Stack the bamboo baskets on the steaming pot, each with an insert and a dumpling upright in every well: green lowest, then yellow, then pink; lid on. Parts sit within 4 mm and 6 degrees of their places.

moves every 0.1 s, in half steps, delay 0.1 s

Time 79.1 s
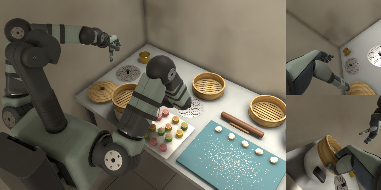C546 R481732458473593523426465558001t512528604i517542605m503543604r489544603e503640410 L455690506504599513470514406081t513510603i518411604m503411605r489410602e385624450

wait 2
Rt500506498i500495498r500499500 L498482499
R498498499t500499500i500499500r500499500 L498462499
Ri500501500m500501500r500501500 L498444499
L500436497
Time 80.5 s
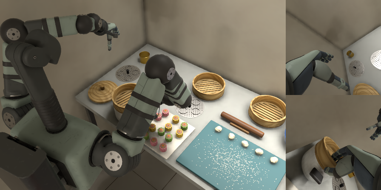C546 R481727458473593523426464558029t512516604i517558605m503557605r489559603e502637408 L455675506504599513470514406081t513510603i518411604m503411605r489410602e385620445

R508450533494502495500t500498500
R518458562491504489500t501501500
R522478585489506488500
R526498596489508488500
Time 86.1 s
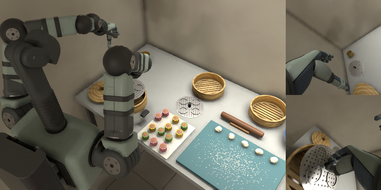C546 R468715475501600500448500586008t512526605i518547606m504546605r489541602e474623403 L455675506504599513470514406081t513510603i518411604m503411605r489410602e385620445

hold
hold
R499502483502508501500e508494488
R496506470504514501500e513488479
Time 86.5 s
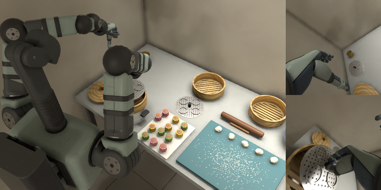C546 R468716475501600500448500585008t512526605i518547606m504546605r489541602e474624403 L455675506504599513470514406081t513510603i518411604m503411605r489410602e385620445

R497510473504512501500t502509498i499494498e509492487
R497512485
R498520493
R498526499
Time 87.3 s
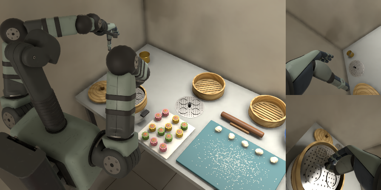C546 R467725471500600502455498589008t513526605i518547606m504546605r489541602e476625404 L455675506504599513470514406081t513510603i518411604m503411605r489410602e385620445

R498512499
hold
hold
hold
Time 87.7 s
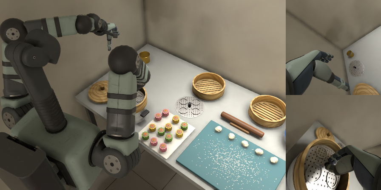C546 R467728471500600502455498589008t513526605i518547606m504546605r489541602e477626407 L455675506504599513470514406081t513510603i518411604m503411605r489410602e385620445

R500498497
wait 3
R498502499499496502500
R501504498500494503500
R501506498500496503500
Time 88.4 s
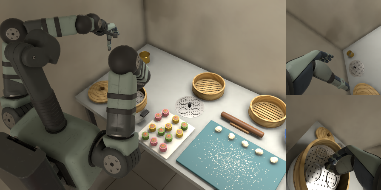C546 R467729471500600502454498589008t513526605i518547606m504546605r489541602e477627407 L455675506504599513470514406081t513510603i518411604m503411605r489410602e385620445

R501506498499498502500
hold
R500502497
hold
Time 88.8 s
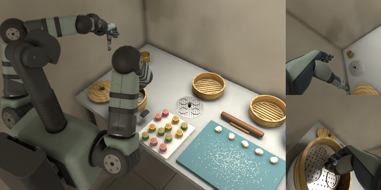C546 R467730471498600501452498588008t513526605i518547606m504546605r489541602e479628408 L455675506504599513470514406081t513510603i518411604m503411605r489410602e385620445

hold
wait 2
Li501500500r500507501
Lm501500500r500532497
Li502500500m502500500r501553476
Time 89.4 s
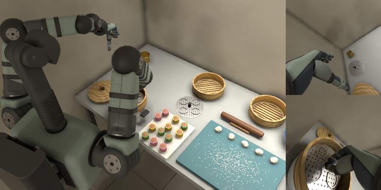C546 R467730471498600501452498588008t513526605i518547606m504546605r489541602e479628408 L455675506504599513470514406081t513510603i518411604m503411605r489415603e385620445

Lr502546460
Lr501523459
hold
Rm500499500
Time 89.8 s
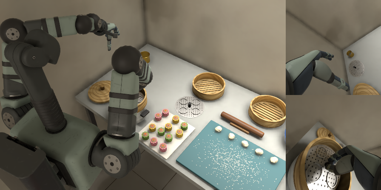C546 R467730471498600501452498588008t513526605i518547606m504546605r489541602e479628408 L455675506504599513470514406081t513510603i520411604m505411605r491467562e385620445

Lr501500496
Rt501504499i500496499 Lt500497501i500506501m500503500
R498500499t500499500i500499500m500500499 Lt500493501i500510501m500507500r500500499
Ri500501500r500501500 Lt500490501i500511501m500510500
R500500497m500501500 Lt500489500i500511500m500511500
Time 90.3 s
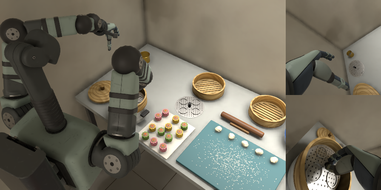C546 R467730471498600501452498588009t513525605i518548606m504546605r489541602e479628408 L455675506504599513470514406080t513508604i520417605m505414605r492466555e385620445

Rt500499500i500501500m500502500r500502500 Lt500490500i500510500m500511500
Ri500502500r500502500 Lt500490500i500509500m500511500
Rt500495500i500506499m500506500r500506500 Lt500494500i500504500m500505500
Rt500493500i499510499m500510500r500511500 Lt500494500i500502500m500505500
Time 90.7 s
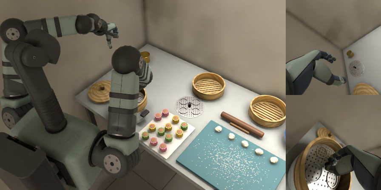C546 R468730471498600501452498588012t513524605i518549606m504548605r489542602e479628408 L455675506504599513470514406054t513495605i520430606m505427605r491466556e385620445

R498488499t500491499i499512499m500512500r500518501 Lt500493500i500503500r500500499
R498468499t500493500m500510500r500514500 Lt500499500i500501500m500501500r501500500
R501454498t500497500i500505500 L497510492499496502500t500497500i500502500m500502500r501500500
R504454498t500501500r500504500 L491534479497490500500t500501500i500499500m500501500r500500501
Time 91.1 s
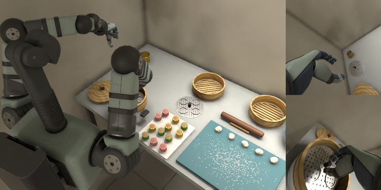C546 R468727471498600501452498588032t513515604i517561605m504560605r489559602e478626406 L455675506504599513470514406043t513488605i520433606m505432605r492466555e385620445

R521462497503498500500 L489560467494486500500
R548474496t500501500 L485580459494482500500
R575484496503498503500 L485590453493478502500
R593486496505496504500 L485594450492476501500
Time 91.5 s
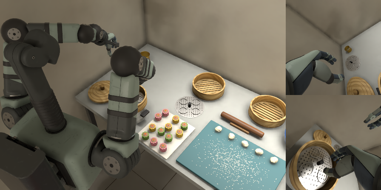C546 R472719471498600502451497587034t513516604i518563605m504563605r489562602e481623401 L452687500503599510480511403044t513489605i520433606m505433605r492466556e386621446

R602488492506496502500 L483592449492478501500
R602488492506496502500 L482592450492478501500
R600488494506498502500 L483582459493480502500e541526520
R602490495506498502500 L486564470494484500500e536526520
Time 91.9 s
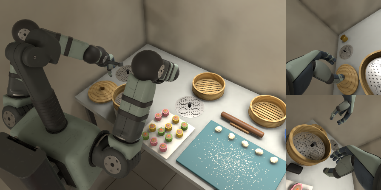C546 R494716470496600506449493586034t513516605i518563605m504563605r489562602e496626398 L449708489501600504497504400044t513489605i520432606m505433605r492466556e394624448

R602492495506496502500 L492542482497490500500
R599492495506496502500 L497518492
R585496494504498501500
R565502495503498500500
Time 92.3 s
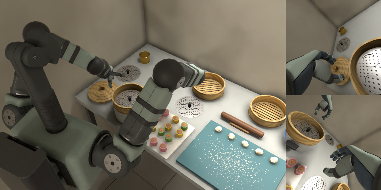C546 R516715470493599510447488584034t513516605i518563605m504563605r489562602e510632394 L447718485500600502505502400044t513489605i520432606m505433605r492466556e399628451

R539502497
hold
hold
R496498499
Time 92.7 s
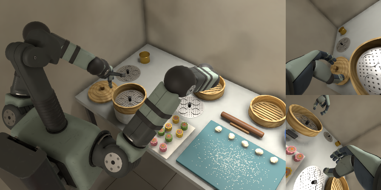C546 R526715469493599512446487583034t513516605i518563605m504563605r489562602e516637393 L447718485500600502505502400044t513489605i520432606m505433605r492466556e399628451

hold
hold
hold
R494498500502500501500
hold
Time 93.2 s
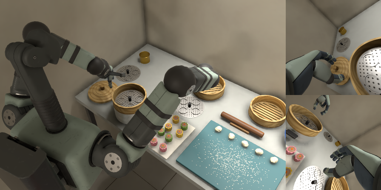C546 R526715469493599512446487583034t513516605i518563605m504563605r489562602e516637393 L447717485500600502505502400044t513489605i520432606m505433605r492466556e399628451

hold
hold
B499497500
B496489500
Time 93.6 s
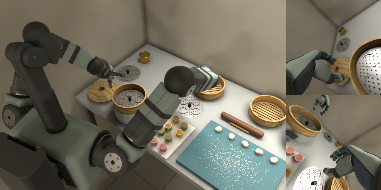C546 R526715469492599512446486583034t513516605i518563605m504563605r489562602e516637393 L447718485500600502505502400044t513489605i520432606m505433605r492466556e399628451

B491478500
B486466500
B481456500
B478449500
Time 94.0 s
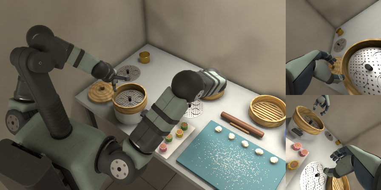C546 R533715461493599512446486583034t513516605i518563605m504563605r489562602e522637386 L454718477500600502505502400044t513489605i520432606m505433605r492466556e405628444

B477444500
B476442500
B476442500
B477445500
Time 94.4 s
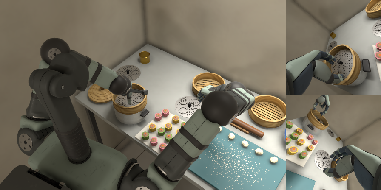C546 R551715440492599512446486583034t513516605i518563605m504563605r489562602e538637366 L472717456500600502505502400044t513489605i520432606m505433605r492466556e422628424

B480450501
B483459501
B487468500
B491478500
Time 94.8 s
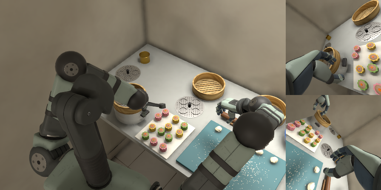C546 R565715423492599512446485583034t513516605i518563605m504563605r489562602e554637349 L487717439500600502505502400044t513489605i520432606m505433605r492466556e437628406

B496490500
hold
hold
hold
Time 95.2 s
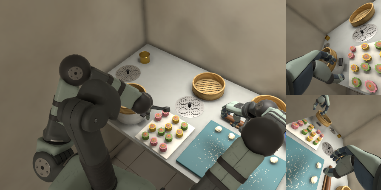C546 R568715420493599512446486583034t513516605i518563605m504563605r489562602e558637344 L489718436500600502505502400044t513489605i520432606m505433605r492466556e441628402

hold
L502496494500500500500
hold
hold
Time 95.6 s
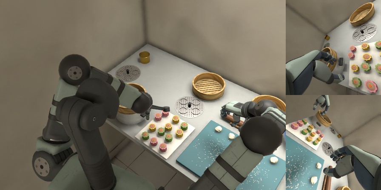C546 R568715420492599512446486583034t513516605i518563605m504563605r489562602e558637344 L489717436500600502505502400044t513489605i520432606m505433605r492466556e441628401

R496498502
L496500499
hold
L495518493500498500500
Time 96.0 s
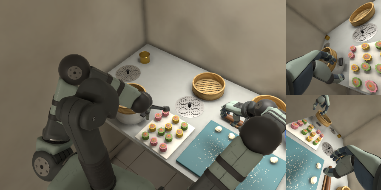C546 R568715420492599512446486583034t513516605i518563605m504563605r489562602e558637344 L489718436500600502505502400044t513489605i520432606m505433605r492466556e441628401

L490544487
L484570481498496499500
L480586477498494499500
L483580480497494500500
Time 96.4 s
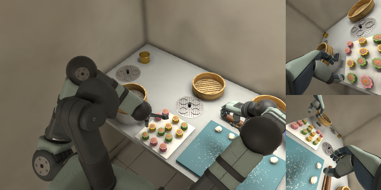C546 R568715420492599512446486583034t513516605i518563605m504563605r489562602e558637344 L487729433500600501508501400044t513489605i520432606m505433605r492466556e445631404

L487560484
L492534491500498500500
L495512496
hold
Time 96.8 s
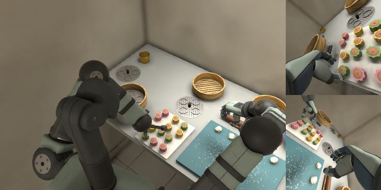C546 R568715420492599512446486583034t513516605i518563605m504563605r489562602e558637344 L485740430500600500510500401044t513489605i520432606m505433605r492466556e452638407

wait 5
L496498499
hold
hold
L497516497t500499500i500501500m500501500
L497534497498500499500t500495500i500505500m500505500
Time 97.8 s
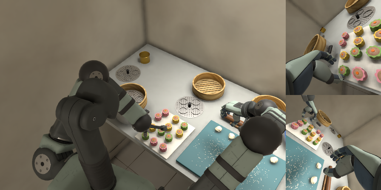C546 R568715420492599512446486583034t513516605i518563605m504563605r489562602e558637344 L485740430500600500510500401044t513489605i520432606m505433605r492466556e452638407

L497540497
L496534499t500495500i500505500m500505500
L497520497t500496500i500506500m500505500
Lt500496500i500506500m500505500
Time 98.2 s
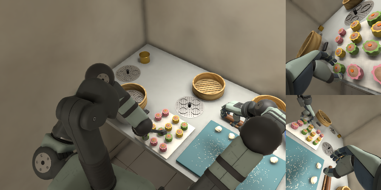C546 R568715420492599512446486583034t513516605i518563605m504563605r489562602e558637344 L485748430500600499510499401035t513484605i520437606m505437605r492466556e456643409

Lt500496500i500506500m500505500
Lt500498500i500502500m500505500
Lt500501500m500505500
Lt500497499i500503499m500501499r500500499
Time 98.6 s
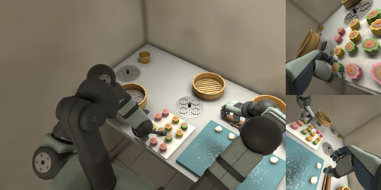C546 R568715420492599512446486583034t513516605i518563605m504563605r489562602e558637344 L485748430500600500510500401027t513482605i520442606m505443606r492466556e456644409

Lt500491499i500505499m500502499r500500498
Lt500493499i500504499m500500499r500500497
hold
L497496500m500502499r500500498
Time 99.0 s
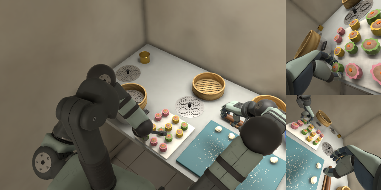C546 R568715420492599512446486583034t513516605i518563605m504563605r489562602e558637344 L485748430500600499510499401025t512481605i520443606m505443605r492466554e456644409

L497478500t501495499r500500498
L497456500
L497434510r500499498e457460495
L493418523500502500500t501495499e440456496
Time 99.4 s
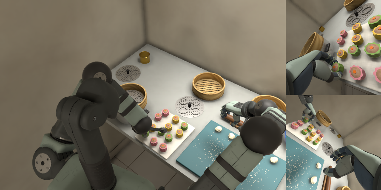C546 R568715420492599512446486583034t513516605i518563605m504563605r489562602e558637344 L485742430500600499510499401025t513481605i520444605m505444605r492466552e454641408

L492410538500504500500
L491408548500504500500i499504499
L489414559
L488424569500502500500r500500499
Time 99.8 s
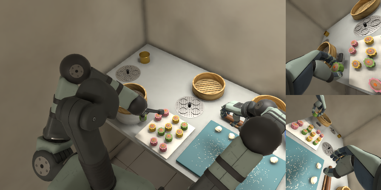C546 R567715420492599512446486583034t513516605i518563605m504563605r489562602e558637344 L483723439500600500508500400024t513480604i520444605m505444605r492465550e440631406

L487440583500504500500t501495499
L484462592500504500500t501494499m500502500
L482492598500504500500
L485516595i500504499
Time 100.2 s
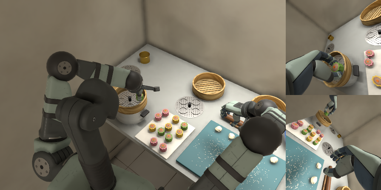C546 R568715420492599512446486583034t513516605i518563605m504563605r489562602e558637344 L481712458500600499505499400023t513480604i520444605m505444605r492465549e430629407

L488530572503502500500i500505499m500503499
L491530545503502500500r500499499
L493518520
hold
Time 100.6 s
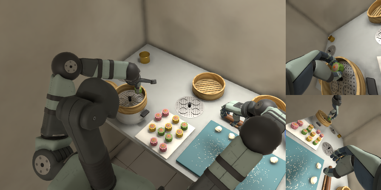C546 R568715420492599512446486583034t513516605i518563605m504563605r489562602e558637344 L479718472500600500504500400023t513480604i520445605m505445605r492465549e430635414

hold
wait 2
L498500499
hold
L500500497
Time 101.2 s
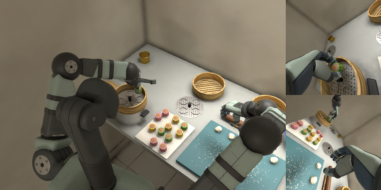C546 R568715420493599512446486583034t513516605i518563605m504563605r489562602e558637344 L479718472500600500504500400022t513480604i520445605m505445605r492464549e430635415

hold
hold
hold
L497518495
L497536492
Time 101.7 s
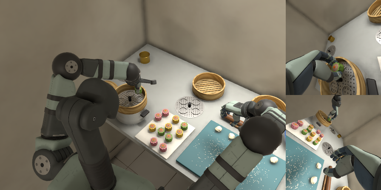C546 R568715420492599512446486583034t513516605i518563605m504563605r489562602e558637344 L479718472500600500504500400022t513480604i520445605m505445605r492464549e430635415

L497544495
L497544497
L497536497
L497526497
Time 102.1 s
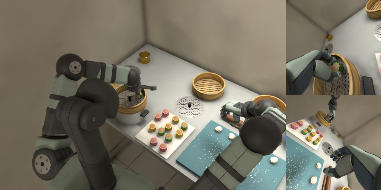C546 R568715420493599512446486583034t513516605i518563605m504563605r489562602e558637344 L479727471500600500504500400022t513480604i520445605m505445605r492464549e432639418

L498512499
L498504499
hold
hold
